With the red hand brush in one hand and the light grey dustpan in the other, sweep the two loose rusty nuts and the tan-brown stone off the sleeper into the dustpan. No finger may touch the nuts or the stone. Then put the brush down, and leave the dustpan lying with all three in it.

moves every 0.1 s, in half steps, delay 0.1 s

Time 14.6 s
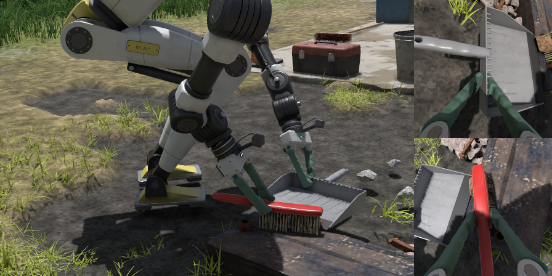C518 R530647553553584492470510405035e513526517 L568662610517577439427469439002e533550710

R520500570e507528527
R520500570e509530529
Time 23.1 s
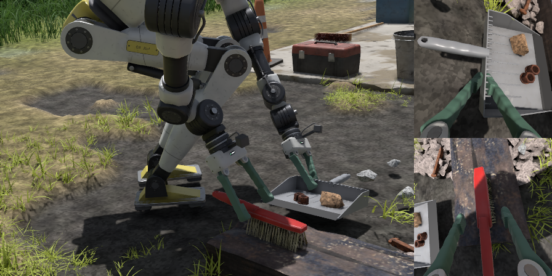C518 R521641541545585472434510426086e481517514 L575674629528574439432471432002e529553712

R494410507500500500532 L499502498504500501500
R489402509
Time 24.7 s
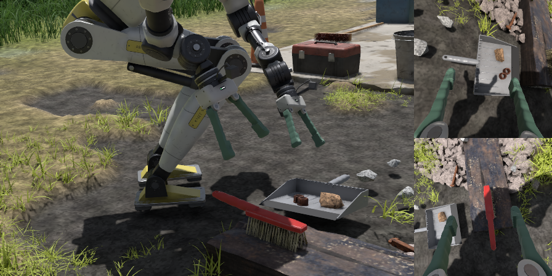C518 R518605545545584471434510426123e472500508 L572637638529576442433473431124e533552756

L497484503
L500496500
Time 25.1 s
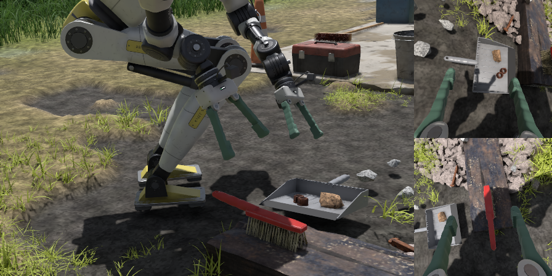C518 R518605545545584471434510426123e472500508 L572634639528576442433472431124e533552758

hold
hold
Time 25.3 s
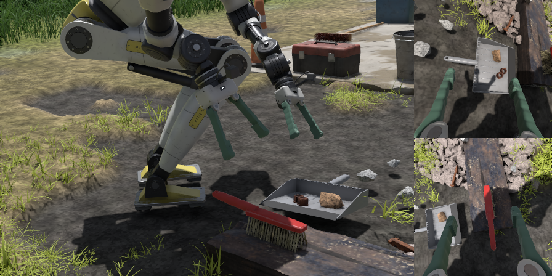C518 R518605545545584471434510426123e472500508 L572634639528576441433472432124e533552758

hold
hold
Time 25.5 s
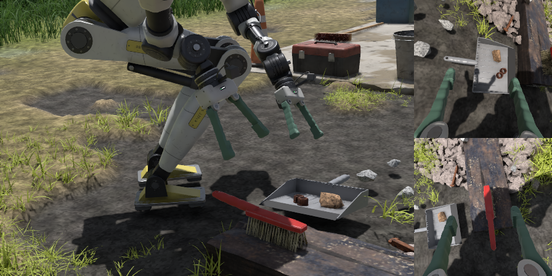C518 R518605545545584471434510426123e472500508 L572634639528576441433472432124e533552758

hold
hold
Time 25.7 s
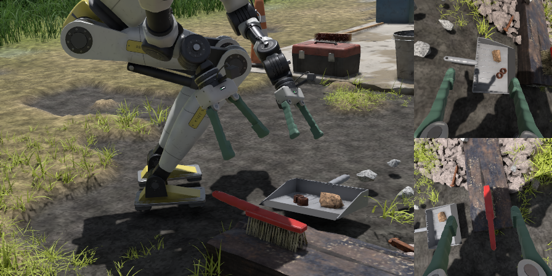C518 R518605545545584471434510426123e472500508 L572634639528576441433472432124e533552758

done
